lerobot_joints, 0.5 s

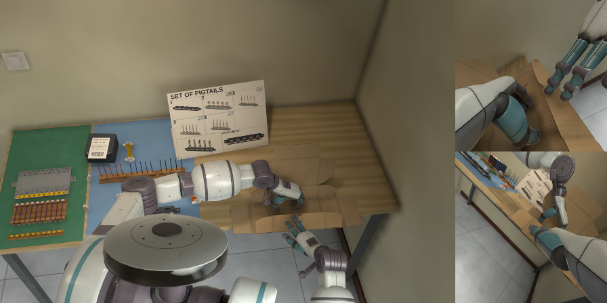R joints 10 32 4 122 46 -65 -24, 551 -301 817, 16 -2 -99, 80 59 12, 37, tips 72 128 92, 37 177 120, 4 192 122. L joints 79 14 -77 78 61 -51 -2, 728 -196 823, 0 0 -100, -45 89 0, 50, tips 22 -22 153, 31 -93 154, 6 -93 154. Torso joints 505. Base. Camera -302 -231 2403, 61 17 -78, 28 -96 1
{"right_j1.pos": 9.7, "right_j2.pos": 32.5, "right_j3.pos": 3.6, "right_j4.pos": 121.5, "right_j5.pos": 46.0, "right_j6.pos": -65.5, "right_j7.pos": -24.3, "right_grip.pos": 31, "right_thumb_x.pos": 72.0, "right_thumb_y.pos": 127.7, "right_thumb_z.pos": 92.0, "right_index_x.pos": 37.5, "right_index_y.pos": 177.2, "right_index_z.pos": 119.6, "right_middle_x.pos": 4.4, "right_middle_y.pos": 192.4, "right_middle_z.pos": 122.1, "left_j1.pos": 78.6, "left_j2.pos": 13.5, "left_j3.pos": -77.3, "left_j4.pos": 78.0, "left_j5.pos": 61.1, "left_j6.pos": -51.0, "left_j7.pos": -2.0, "left_grip.pos": 42, "left_thumb_x.pos": 21.9, "left_thumb_y.pos": -22.4, "left_thumb_z.pos": 152.9, "left_index_x.pos": 30.6, "left_index_y.pos": -92.7, "left_index_z.pos": 154.4, "left_middle_x.pos": 5.8, "left_middle_y.pos": -92.7, "left_middle_z.pos": 154.4, "t1.pos": 504.8, "forward.pos": 0.0, "left.pos": 0.0, "turn_left.pos": 0.0}

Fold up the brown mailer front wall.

{"right_j1.pos": 1.9, "right_j2.pos": 36.6, "right_j3.pos": 13.9, "right_j4.pos": 123.0, "right_j5.pos": 58.4, "right_j6.pos": -60.3, "right_j7.pos": -29.5, "right_grip.pos": 29, "right_thumb_x.pos": 71.9, "right_thumb_y.pos": 127.7, "right_thumb_z.pos": 92.1, "right_index_x.pos": 37.1, "right_index_y.pos": 177.0, "right_index_z.pos": 118.9, "right_middle_x.pos": 6.3, "right_middle_y.pos": 189.8, "right_middle_z.pos": 125.8, "left_j1.pos": 78.3, "left_j2.pos": 13.3, "left_j3.pos": -77.7, "left_j4.pos": 77.1, "left_j5.pos": 60.7, "left_j6.pos": -50.6, "left_j7.pos": -2.4, "left_grip.pos": 43, "left_thumb_x.pos": 21.9, "left_thumb_y.pos": -23.4, "left_thumb_z.pos": 153.9, "left_index_x.pos": 30.8, "left_index_y.pos": -96.9, "left_index_z.pos": 155.3, "left_middle_x.pos": 5.8, "left_middle_y.pos": -93.0, "left_middle_z.pos": 154.7, "t1.pos": 503.7, "forward.pos": -0.2, "left.pos": -0.1, "turn_left.pos": 0.0}
